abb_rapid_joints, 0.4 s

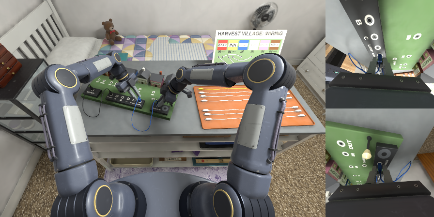R joints -1 52 18 86 -4 40 -73, 523 16 76, 2 52 -85, -100 3 0, 18. L joints 9 59 14 59 -5 79 -117, 561 142 78, -27 -44 -86, 85 -52 0, 18. Torso joints 539. Base. Head 0 54. Camera 38 0 696, 58 0 -81, 0 -100 0
T_ROB_R: MoveAbsJ [-1.0,52.1,17.6,86.4,-4.4,39.6,-73.4], vmax, fine, tool0;
T_ROB_R: g_MoveTo 17.9;
T_ROB_L: MoveAbsJ [9.4,59.0,13.9,58.7,-5.2,79.1,-117.4], vmax, fine, tool0;
T_ROB_L: g_MoveTo 17.9;
Set_torso [538.8];
Set_base [0.0,0.0,0.0];
Set_head [0.0,54.5];

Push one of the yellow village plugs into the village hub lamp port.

T_ROB_R: MoveAbsJ [-3.0,45.5,16.6,85.1,-5.2,48.1,-70.3], vmax, fine, tool0;
T_ROB_L: MoveAbsJ [6.6,53.8,13.4,54.2,-7.1,86.6,-115.6], vmax, fine, tool0;
Set_base [0.0,0.1,0.0];
